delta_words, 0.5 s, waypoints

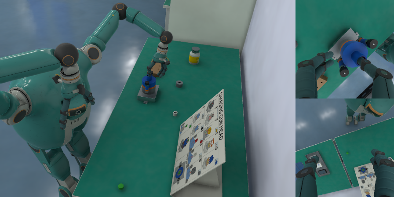R -231 672 720, 0 100 0, 47 0 88, 126, tips 0 -75 146, 12 74 147, -12 74 147. L 71 929 1334, -22 97 -13, -83 -26 -49, 57, tips 0 39 146, 12 -36 146, -12 -36 147. Base. Camera 1067, 2 64 77, 100 -3 0

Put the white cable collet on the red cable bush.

R left 1 L left 1 up 4 tipaway 0 close 1t500499499i500500500m500500500 B500500500
